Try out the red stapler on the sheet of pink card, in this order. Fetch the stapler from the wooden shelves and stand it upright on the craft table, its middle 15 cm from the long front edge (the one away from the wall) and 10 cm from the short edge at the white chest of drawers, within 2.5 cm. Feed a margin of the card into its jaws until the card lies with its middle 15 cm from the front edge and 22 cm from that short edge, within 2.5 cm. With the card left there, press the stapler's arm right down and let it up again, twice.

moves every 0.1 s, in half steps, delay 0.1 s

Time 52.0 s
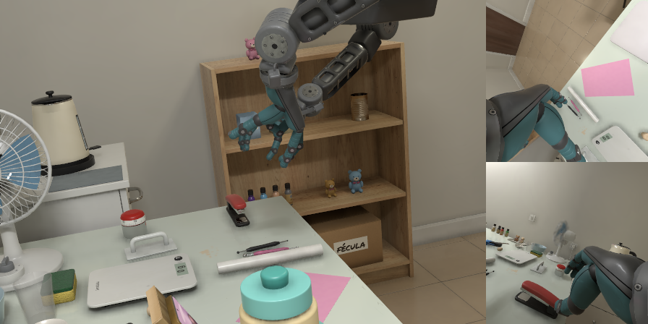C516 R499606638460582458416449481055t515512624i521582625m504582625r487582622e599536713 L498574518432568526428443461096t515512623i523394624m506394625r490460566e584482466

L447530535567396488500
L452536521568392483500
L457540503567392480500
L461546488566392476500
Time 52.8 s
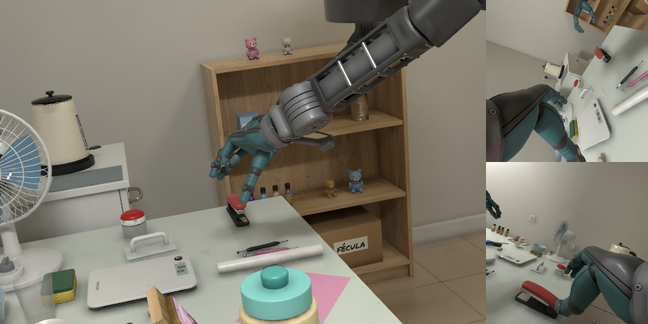C516 R499606638460582458416449481055t515512624i521582625m504582625r487582622e598535713 L484592518445582488550521416096t515512623i523394624m506394625r490460566e585503467

L521574447548404479500
L533576447542410478500
L543576451536414482500e512536513
L549572453531420483500e509530512
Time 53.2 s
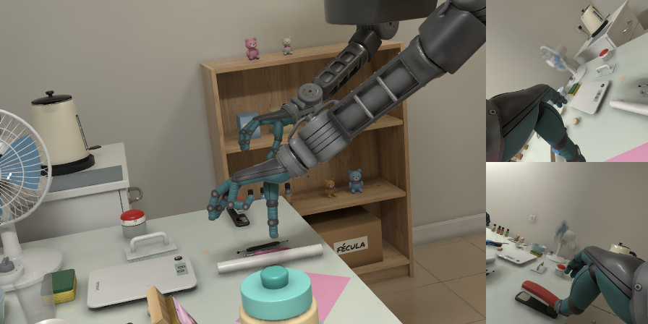C516 R499606638460582458416449481055t515512624i521582625m504582625r487582622e599536713 L490608507467594488592529475096t515512623i523394624m506394625r490460566e588512469

L552564457525428485500e511526511
L556558464519438486500e513524511
L552548471514448490500e511520509
L546540477510456491500e508516508
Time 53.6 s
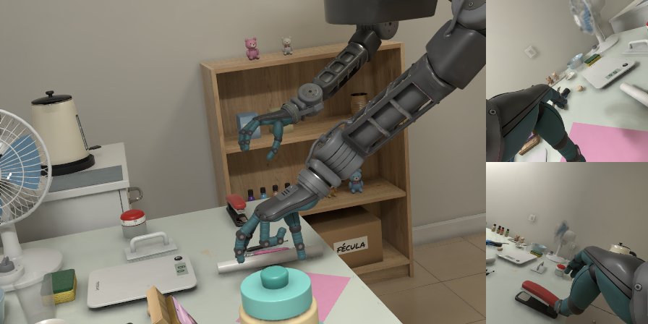C516 R499606638460582458416449481055t515512624i521582625m504582625r487582622e599536713 L501620499482598492595520526096t515512623i523394624m506394625r490460566e590517472

R500500500 L537528484507466494500
L528520490505476495500
L517512493503486497500
L505504496
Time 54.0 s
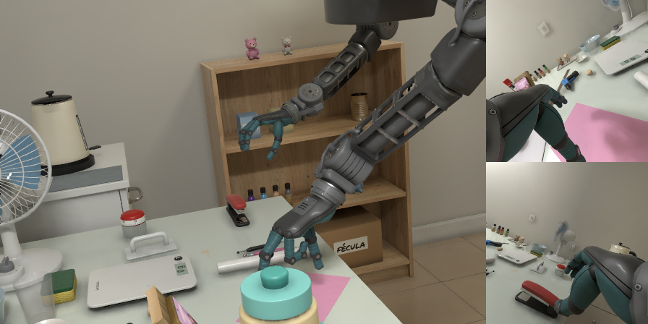C516 R499606638460582458416449481055t515512624i521582625m504582625r487582622e599536713 L508626496488599494587514547096t515512623i523394624m506394625r490460566e592520473

hold
L500500500
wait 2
L496512501501500496500t500497501i500504501m500501500
L495526504502500493500t500492502i500507502m500504500r500500498
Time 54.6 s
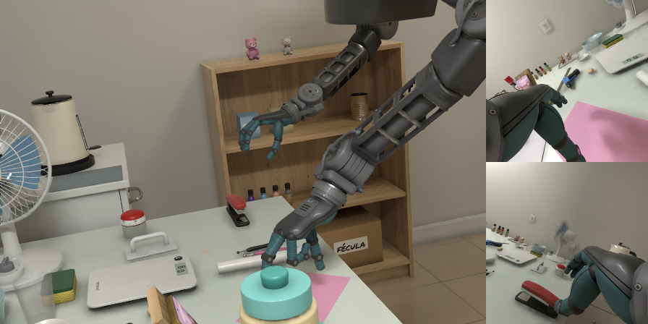C516 R499606638460582458416449481055t515512624i521582625m504582625r487582622e599536713 L509626496488599494587514548096t515512623i523395624m506394625r490460566e592520473

L491540506505502488500t500495501i500507501m500505500r500501500
L492548508508502485500t500494500i500505500m500510500r500500501
L489546507507502488500t500496500i501503500m500505500r500500501
L491540506506500490500t500495500i501503500m500505500
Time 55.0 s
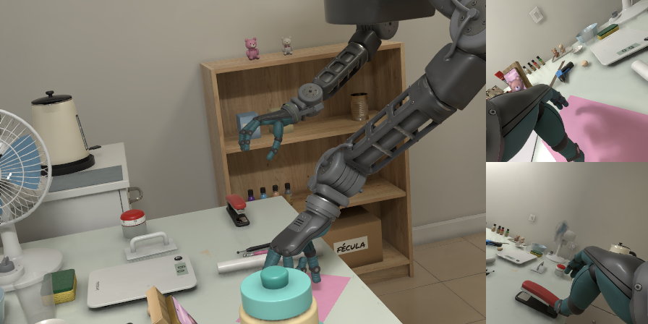C516 R499606638460582458416449481055t515512624i521582625m504582625r487582622e599536713 L507635497496600498588504548087t515504624i523403626m506402625r490460566e591526476

L495532504504500493500t500494501i500503500m500503500r500500499
L498524501t500488501i499506500m500506500r500500497
L500520500t500498500i500499500m500501500r500499500
L502518499t500504499i500498500r500500501
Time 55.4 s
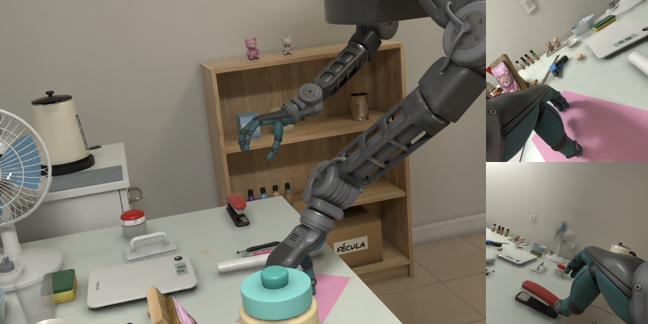C516 R499606638460582458416449481055t515512624i521582625m504582625r487582622e599536713 L506640498500600500588500547074t515496625i523408626m506407625r490460564e589531478

L504518501
Lt500504499
Lt500504500i501496499m501496501
Lt500504500m501495501
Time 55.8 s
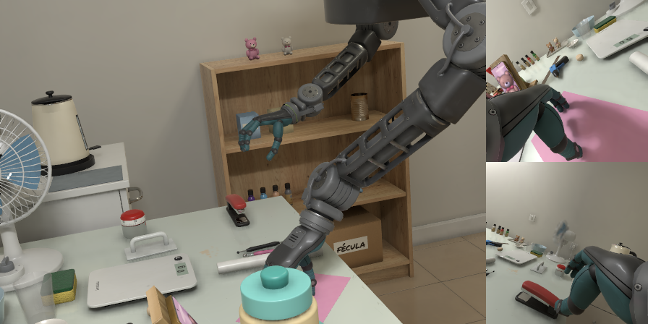C516 R499606638460581458416449481055t515512624i521582625m504582625r487582622e599536713 L506641498499600500588501547075t515499624i523409626m506409625r490460566e589532479

Li501495499m501494501
L512516507499508498500t499504500i500499500m500493501
L524516512499522498500t499504499m500491501
L531516516499534498500m501491501
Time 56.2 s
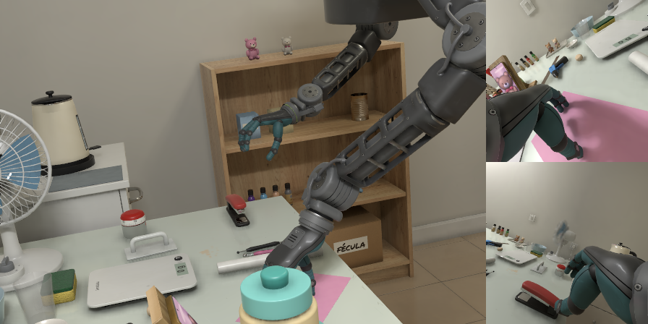C516 R499606638460581458416449481055t515512624i521582625m504582625r487582622e599536713 L506641498500600499589501545077t516499625i524405625m506409625r490460566e589532479

L538516519500538500500i500501500m501492501
L541514520502540499500t498509499m501493501
L541514520502540499500t498511499
L538514519499540498500t499513498
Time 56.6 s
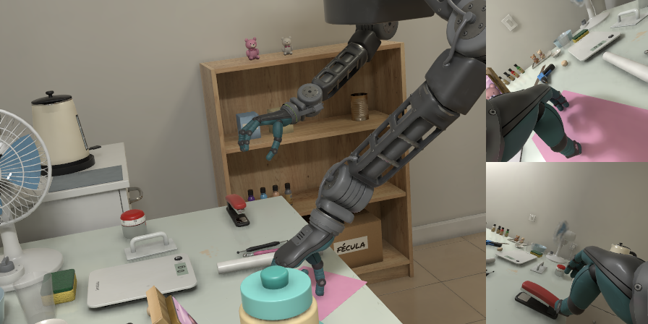C516 R499606638460581458416449481055t515512624i521582625m504582625r487582622e599536713 L511640500499600499598501520075t515495625i524406625m506405626r490460566e590527476

L538512519499540498500t499514498m500495500
L538512519500542500500t500515498
L538510519501542498500t500515498
L538510517501540498500t501514498
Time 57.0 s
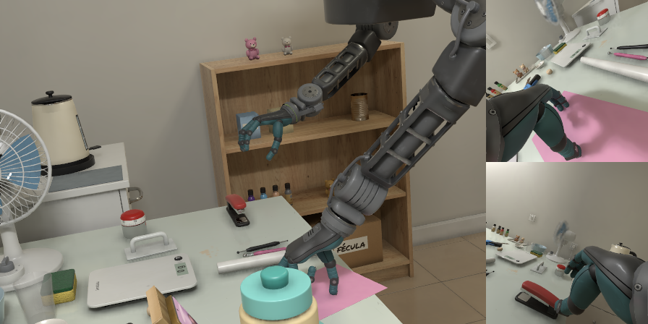C516 R499606638460581458416449481055t515512624i521582625m504582625r487582622e599536713 L516641503499600499600501493079t513499625i524406625m506405626r490460566e591523474

L535508515502540499500t501512498
L532506520502540499500t501494501i500502500m501503500
L532506518499538498500t501482503i499506501m501510501r500500498
L526504513499530498500t501471502i499510501m500516500r500500497
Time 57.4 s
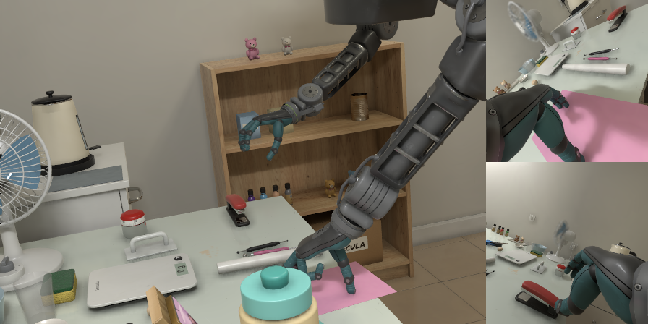C516 R499606638460582458416449481055t515512624i521582625m504582625r487582622e599536713 L522641506499600500594501466092t514509623i524407625m506398625r490460566e592521473

Lt502468501i499512501m500518500r500500497
L509506504501506498500t501475500i500509500r500500497
Lt502484500i500508500r500500497
L497508505t502490499i500507499r500500497
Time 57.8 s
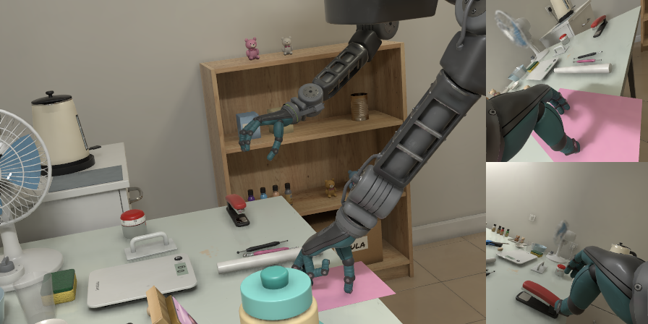C516 R499606637460582458416449481055t515512624i521582625m504582625r487582622e599536713 L525640507500600499590499457061t514491625i523414626m506416625r490460562e591519472

Lt502494499i500505499r500500497
Lt502496499i500504499m500499500r500499497
L508506506m501500500r500499499
L516506506t501496500i500503500r500499501
L522506506r500500503
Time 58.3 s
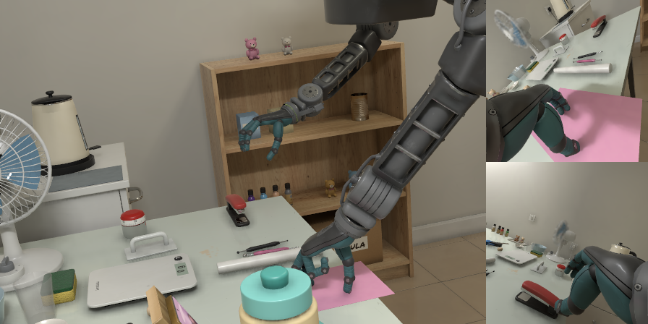C516 R499606638460581458416449481055t515512624i521582625m504582625r487582622e599536713 L525641507500600499590500457060t514491624i524416625m506416625r490459558e591519472

L524506504i500502500m500502500r500500503
L518506503r500500503
hold
Li500501500m500502500r500501502
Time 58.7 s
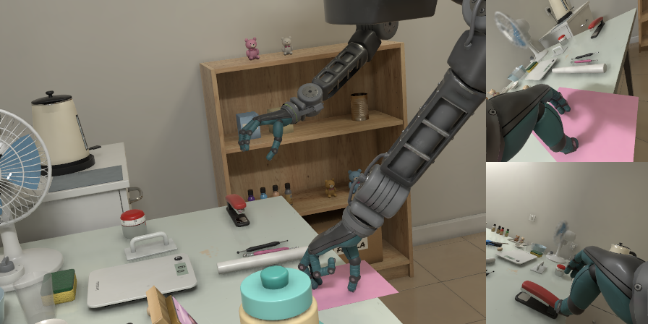C516 R499606638460582458416449481055t515512624i521582625m504582625r487582622e599536713 L528641507500600499590500457054t513487624i524419625m507415625r490459561e595518473

Lr500501502
hold
L503496503r500500501
L502480501r500500501
L507460502492510502500t501502500i500499500
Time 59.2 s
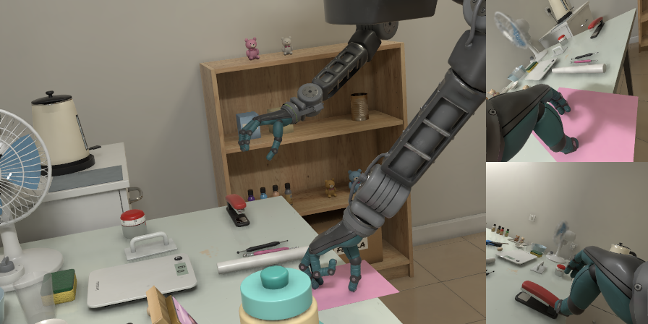C516 R499606638460582458416449481055t515512624i521582625m504582625r487582622e599536713 L529640507500600499590500457054t514487624i524420625m507417625r490460564e595518473

L518446505476526504500t500505501i500495501m500496501r500500501
L534450509462542506500t500508500i500491500m500494500r500500501
L547466512455552508500t500507500i500491500m500493500r500500501
L554482514450558507500t500502500i500497500m500498500
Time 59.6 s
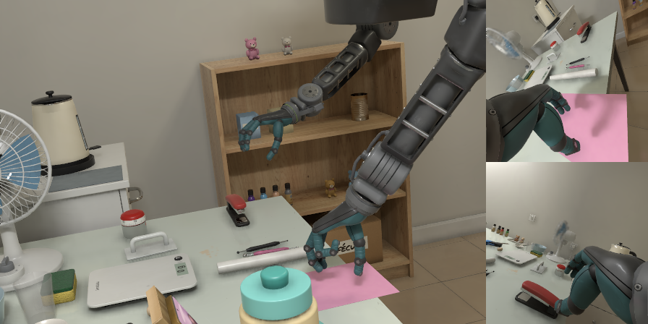C516 R499606638460581458416449481055t515512624i521582625m504582625r487582622e599536713 L532631508496599486582495444063t515492625i524415626m507414625r490460565e591507469

L556488516448560508500
L556488514448560508500t501497500i500502500m500502500
L557488511448560508500t501489500i500505500m500505500r500500498
L557488511448560506500t500497500r500500501
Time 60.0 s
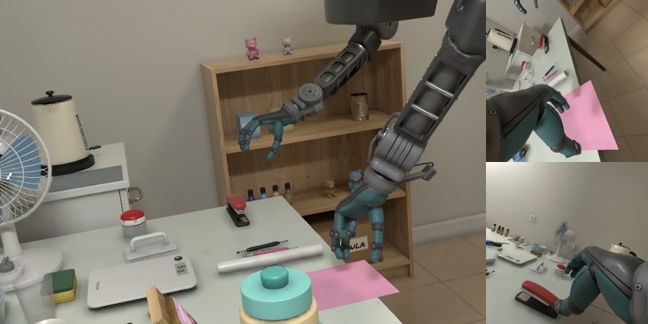C516 R499606638460582458416449481055t515512624i521582625m504582625r487582622e599536713 L542627510479588457555475420067t515494625i524412626m507412625r490460566e590503468

L555490512448560506500t500498500i500502500m500502500r500500501
L553496510448560508500t500491499i500506500m500506499r500500499
L548504510448560508500t500498500i500502500m500502500r500500499
L544514509448560508500t500490498i500506499m500507499r500500498
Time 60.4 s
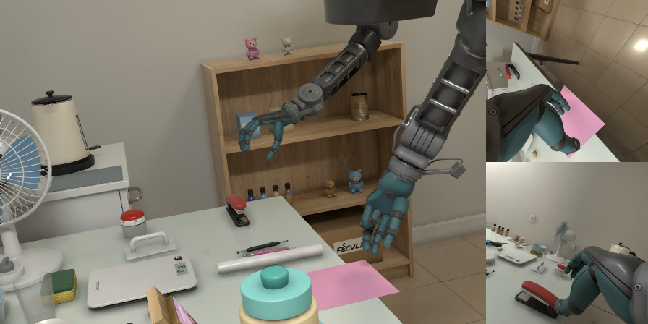C516 R499606638460582458416449481055t515512624i521582625m504582625r487582622e599536713 L552624511453568443522447418055t515487625i524417625m507417625r490460566e593504469

L536524511448558508500t500502500i500501500m500502501r500500501
L531532508448558508500t500499500i500501500m500501500e521554523
L529536509448560508500t500503500i500501500m500501500
L526536505448560508500t500498500
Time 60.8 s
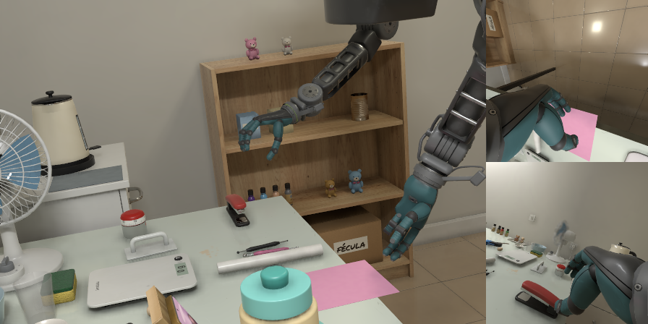C516 R499606638460582458416449481055t515512624i521582625m504582625r487582622e599536713 L559628514427544448496421439047t515483624i524421625m507421625r490460565e598514472

L529536507448560508500t500493500i500504500m500504500r500500499
L522538504450558507500t500497500i500505500m500504500r500500501
L511542503450558507500t500501500i500500501m500500501r500500501
L494542500460546507500t500493499i500504500m500504500r500500499
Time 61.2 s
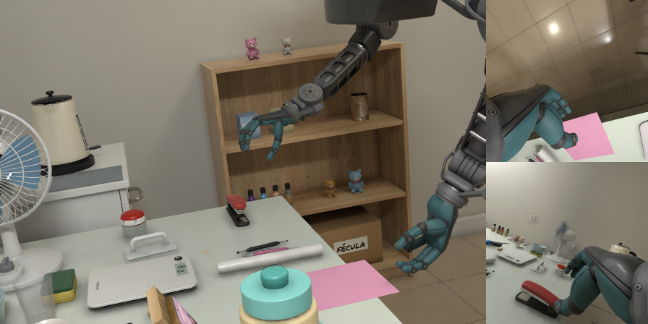C516 R499606638460582458416449481055t515512624i521582625m504582625r487582622e599536713 L564634516407524472483405476039t515479624i523425625m506425625r490460565e602523478

L479534499478526502500t500497500i500505500m500505500r499500500
L474522497492508500500t500497501i500506500r500500501
L482510497t500494499i500505499m500504499r501500500
Lt501482495i499509498m499509497r500500497
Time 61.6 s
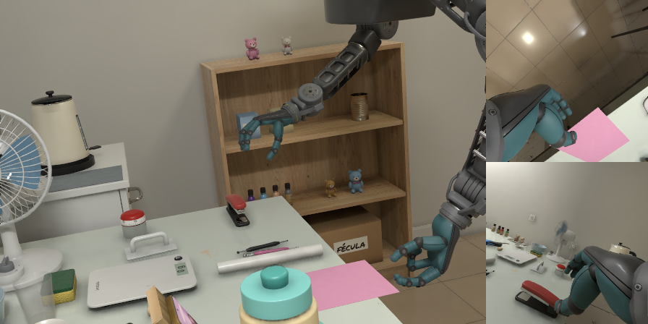C516 R499606638460582458416449481055t515512624i521582625m504582625r487582622e599536713 L560641517402517489483402498032t515476624i523429625m506429625r490460566e602530482

Lt500501500i501500500m500501500r500500499
Li500497501r500500501
L498500501t499508503i500497501m500497502r500500502
L487502499t500503501
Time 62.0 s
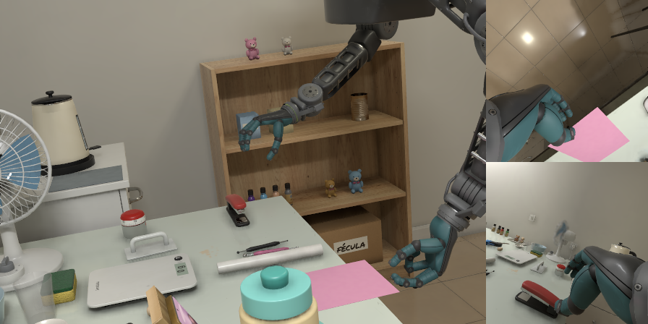C516 R499606638460582458416449481055t515512624i521582625m504582625r487582622e599536713 L560641516402517489483402498025t515472624i524432625m506432625r490460565e602530482

L473504499t500499500
L460506498500498500500t500494499i500503500m500503499r500500499
L456506500t500497500i500504500m500504500r500500501
L459506501500498500500t500497500i500501500m500502500r500500499
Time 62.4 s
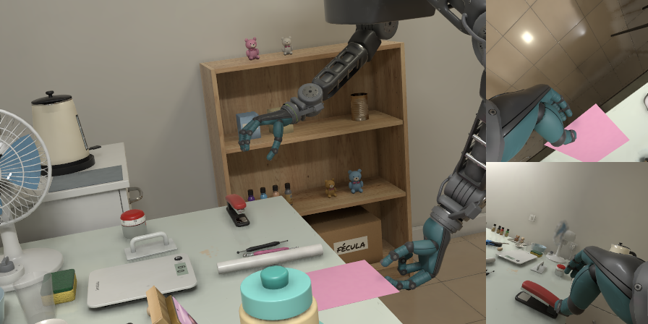C516 R499606638460582458416449481055t515512624i521582625m504582625r487582622e599536713 L555642516402517489483402498025t515473624i523433625m506432625r490460566e601531482

L466506499500498500500t500500501i500502500m500502500r500500501
L479504499t500497499r500500499
Lt500501500r500500501
Lt500501500
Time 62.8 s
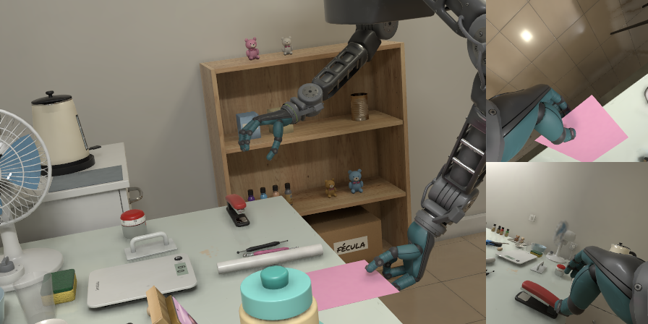C516 R499606638460582458416449481055t515512624i521582625m504582625r487582622e599536713 L548643516402517487483402498019t515470624i523436625m506436625r490460566e600532483

Lt500497500i500505500m500504500
Lt500496500
Lt500495500i500505500m500504500
Lt500496500i500505500m500504500
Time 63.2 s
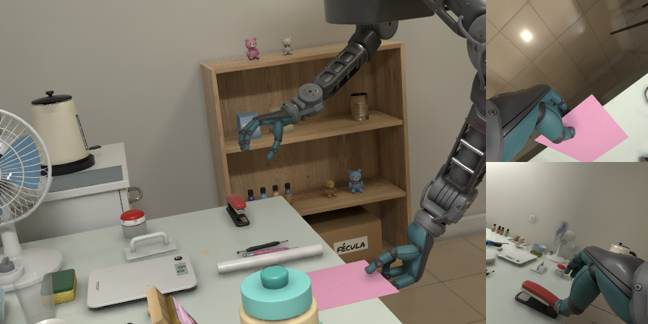C516 R499606638460582458416449481055t515512624i521582625m504582625r487582622e599536713 L548643516402517487483402498012t515467624i523440625m506439625r490460567e600532483

Lt500496500i500505500m500504500
Lt500496500i500505500m500505500
Lt500496500i500506500m500505500
Lt500496500i500506500m500505500
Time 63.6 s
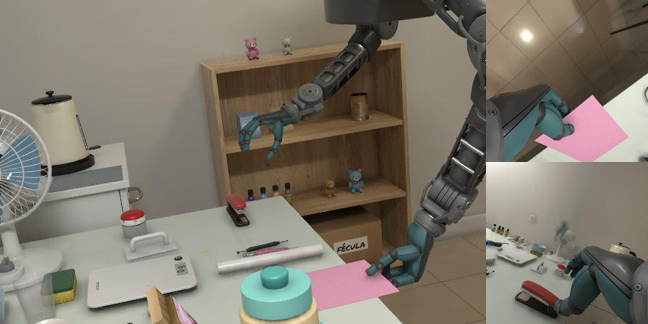C516 R499606638460582458416449481055t515512624i521582625m504582625r487582622e599536713 L548643516402517487483402498002t515462624i523446626m506445625r490460567e600532483

Lt500496500i500506499m500505500
Lt500495500i500506498m500505500
Lm500506500
Lt500494498i499504499m500503498r500500499
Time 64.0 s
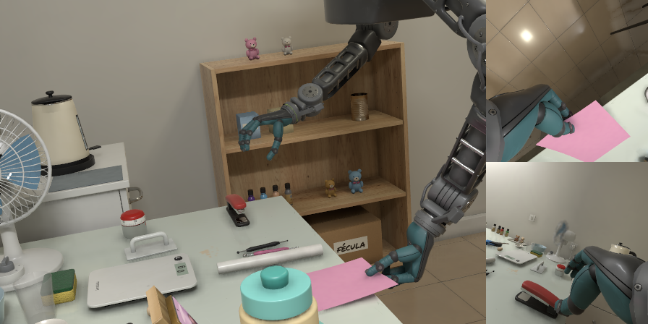C516 R499606638460582458416449481055t515512624i521582625m504582625r487582622e599536713 L548643516402517487483402498000t515462626i525450626m506448627r490460567e600532483

Lt500490497i498506498m500504497r500500497
Lt500489497m500504497
Lr500500497
L498490501r500500497
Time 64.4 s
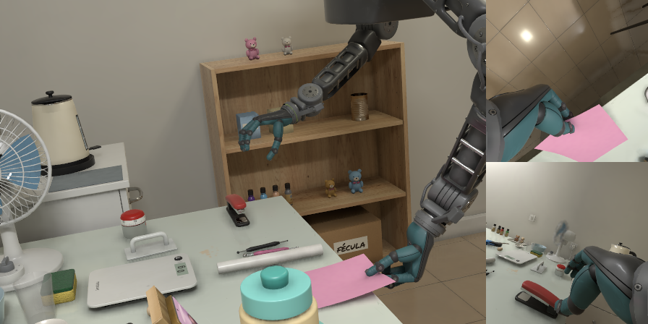C516 R499606638460582458416449481055t515512624i521582625m504582625r487582622e599536713 L548643516402517487483402498000t515461626i525451625m507449626r490460564e600532483

L496474501499500504500r500500497
L494450500498500507500r500499497
L490428501495498512500
L485412504495498514500
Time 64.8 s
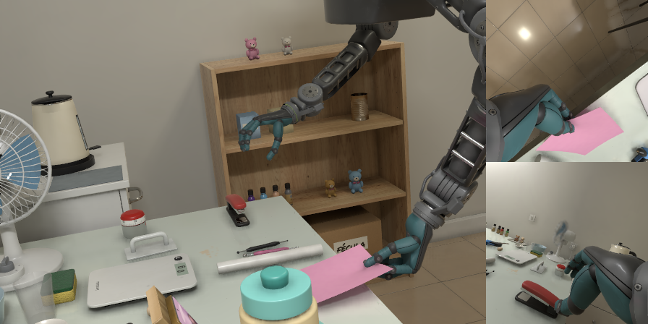C516 R499606638460582458416449481055t515512624i521582625m504582625r487582622e599536713 L548636516402514487486401499000t515461626i525451625m507449626r490459560e600530481

L480410510495498514500r500499499
L472418526495500512500
L457430549495500512500
L445448573496500509500
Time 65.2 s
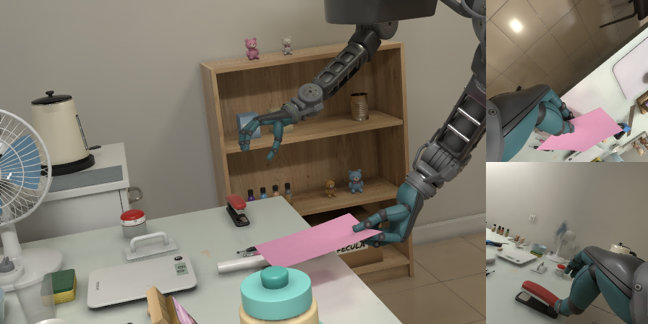C516 R499606638460581458416449481055t515512624i521582625m504582625r487582622e599536713 L543619520401506486494400502000t515461626i525451625m507448626r490458559e599522476

L437464588
L437478596499500504500
L440486599
L446496604
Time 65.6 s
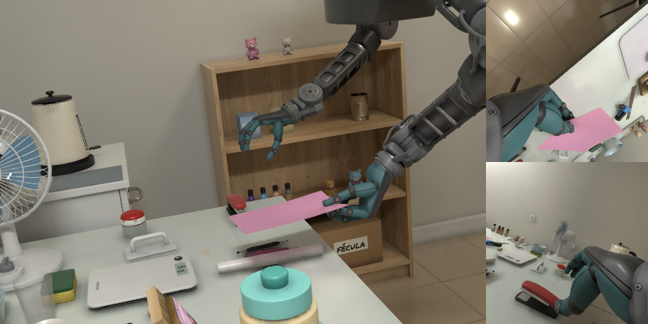C516 R499606638460582458416449481055t515512624i521582625m504582625r487582622e599536713 L530612537401501485498400504000t515461626i525451625m507448626r490458559e600530481

L450504605501500502500e489584567
L454510606
L457514607
L461520602501502498500
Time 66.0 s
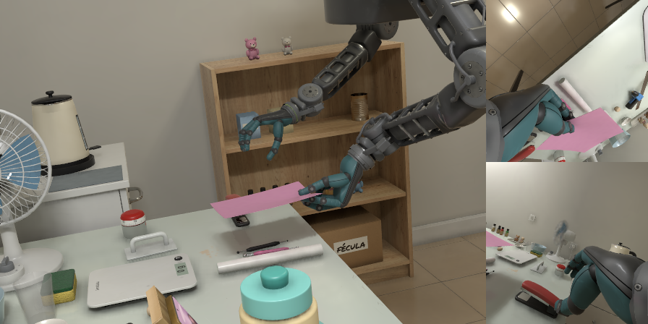C516 R499606638460582458416449481055t515512624i521582625m504582625r487582622e599536713 L520612558401500485500400504000t515461626i525451625m507448626r490458559e598547494

L465528591500500494500
L473536568501500489500
L480544549500500485500
L488550532502500483500
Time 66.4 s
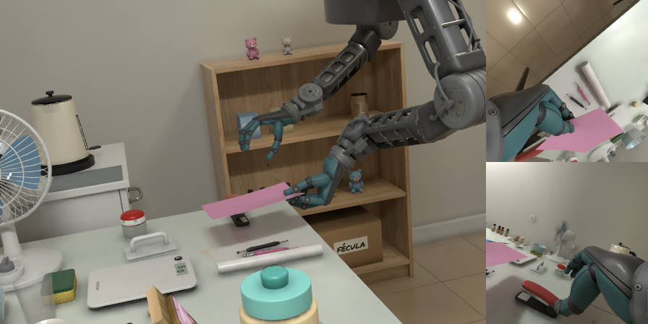C516 R499606638460582458416449481055t515512624i521582625m504582625r487582622e599536713 L514619575401505485495400503000t515461626i525451625m507448626r490458559e595559511

L490554525501500481500
L493550521501500481500
L494542516502500485500
L496530509501500489500
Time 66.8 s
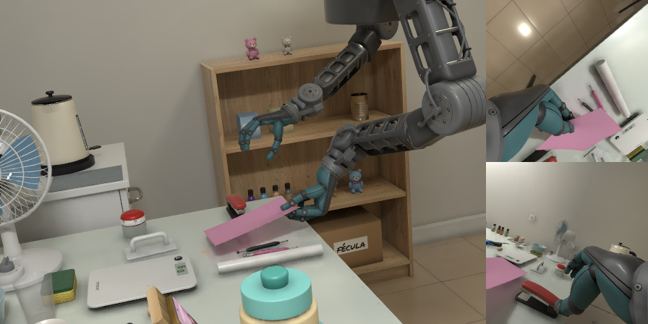C516 R499606638460582458416449481055t515512624i521582625m504582625r487582622e599536713 L512629580403517485482402503000t515461626i525451625m507448626r490458559e591563518

hold
L500502500501500498500
L500500500
hold
